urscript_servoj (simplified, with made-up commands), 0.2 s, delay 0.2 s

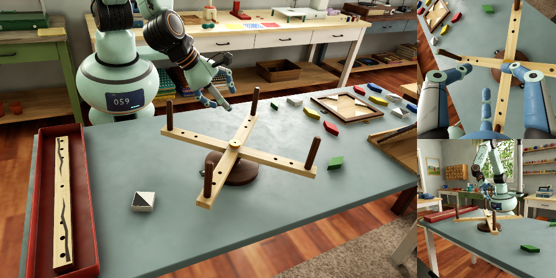R joints -8 22 113 62 44 29, 457 223 992, 10 64 -76, 37 -73 -57, 60, tips 0 -38 147, 33 19 147, -33 19 147. Torso joints 279. Base. Camera 1099 -121 1371, -74 35 -58, 39 92 6
servoj([-0.1368, 0.3794, 1.9677, 1.0865, 0.7617, 0.5036])
rq_move(147)
set_thumb([0.000, -0.038, 0.147])
set_index([0.033, 0.019, 0.147])
set_middle([-0.033, 0.019, 0.147])
set_torso([0.279])
set_base([0.000, 0.000, 0.0000])

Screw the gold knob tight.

servoj([-0.1214, 0.2312, 2.2272, 1.5664, 0.6681, 0.0338])
set_middle([-0.033, 0.019, 0.146])
